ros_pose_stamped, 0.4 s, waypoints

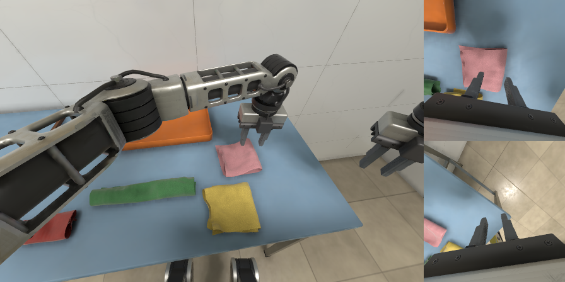R 318 -370 130, 0 0 -100, -52 -85 0, 30. L 443 -121 74, -1 6 -100, 2 -100 -6, 46. Base. Head 0 49. Camera 118 0 443, 66 0 -75, 0 -100 0
right_pose: {position: {x: 0.3182, y: -0.3696, z: 0.1300}, orientation: {x: 0.963, y: -0.271, z: 0.000, w: 0.002}}
right_gripper: {position: 0.0303}
left_pose: {position: {x: 0.4426, y: -0.1212, z: 0.0737}, orientation: {x: -1.000, y: -0.012, z: 0.004, w: 0.029}}
left_gripper: {position: 0.0460}
base: {forward: 0.0000, left: 0.0000, turn_left: 0.000}
head: {pan: 0.000, tilt: 0.849}

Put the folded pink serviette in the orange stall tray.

right_pose: {position: {x: 0.3188, y: -0.3688, z: 0.1300}, orientation: {x: 0.963, y: -0.270, z: -0.001, w: 0.000}}
left_pose: {position: {x: 0.4398, y: -0.1304, z: 0.0535}, orientation: {x: -0.997, y: -0.074, z: 0.003, w: 0.021}}
base: {forward: -0.0005, left: 0.0000, turn_left: 0.000}
head: {pan: -0.001, tilt: 0.850}
